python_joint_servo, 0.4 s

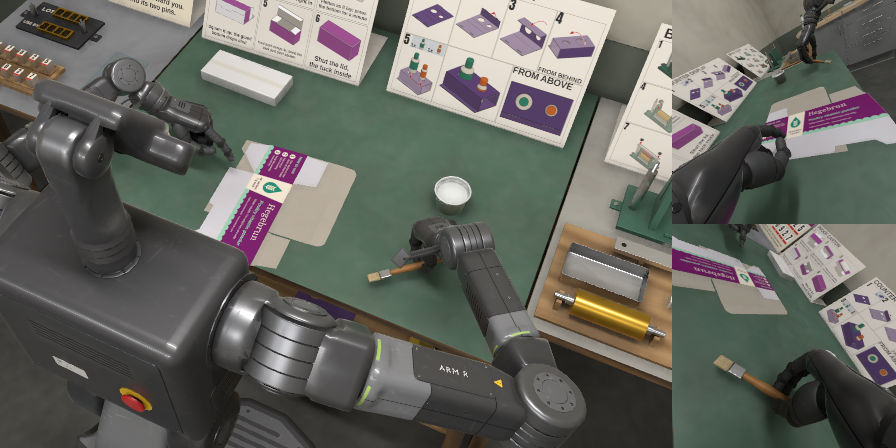R joints 40 69 -57 110 70 -44 -2, 430 -278 845, 0 0 -100, 78 63 0, 8, tips 15 34 125, 24 57 125, 7 57 125, -10 43 56, -22 41 51. L joints 36 44 -32 83 93 -72 -49, 475 230 848, -11 -21 -97, -44 89 -15, 0, tips 33 -78 95, 29 -110 122, 5 -40 64, -10 -37 59, -22 -38 55. Torso joints 312. Base. Camera -319 -427 1976, 54 24 -81, 42 -91 1
right.servo_j([0.702, 1.202, -0.992, 1.922, 1.219, -0.769, -0.034])
right.gripper.move(0.008)
right.move_thumb(0.015, 0.034, 0.125)
right.move_index(0.024, 0.057, 0.125)
right.move_middle(0.007, 0.057, 0.125)
right.move_ring(-0.010, 0.043, 0.056)
right.move_little(-0.022, 0.041, 0.051)
left.servo_j([0.630, 0.769, -0.560, 1.442, 1.626, -1.263, -0.847])
left.gripper.move(0.000)
left.move_thumb(0.033, -0.078, 0.095)
left.move_index(0.029, -0.110, 0.122)
left.move_middle(0.005, -0.040, 0.064)
left.move_ring(-0.010, -0.037, 0.059)
left.move_little(-0.022, -0.038, 0.055)
torso.move(0.312)
base.move(0.000, 0.000, 0.000)

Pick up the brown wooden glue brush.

right.servo_j([0.875, 1.163, -0.992, 1.908, 1.191, -0.877, -0.122])
right.gripper.move(0.000)
right.move_thumb(0.017, 0.048, 0.121)
right.move_index(0.023, 0.050, 0.123)
right.move_middle(0.006, 0.051, 0.123)
right.move_ring(-0.011, 0.043, 0.055)
left.servo_j([0.632, 0.768, -0.559, 1.439, 1.627, -1.264, -0.848])
left.move_index(0.029, -0.109, 0.122)
left.move_middle(0.005, -0.041, 0.064)
